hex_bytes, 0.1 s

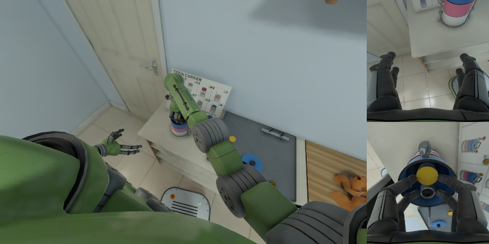R -23 616 456, 8 100 -6, 63 0 78, 40, tips 19 -29 147, 18 27 146, -18 25 146, -18 -25 146. L -302 626 298, 39 68 62, 77 13 -62, 126, tips 18 74 147, 18 -74 147, -18 -74 147, -18 74 147. Base. Camera 760, 0 83 56, 100 0 0

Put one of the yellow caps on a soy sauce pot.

7FF7F87FF81A7D17FCCCE800800800800800800800800800800800800800800800800800800000800800800800800800800800800800800800800800800
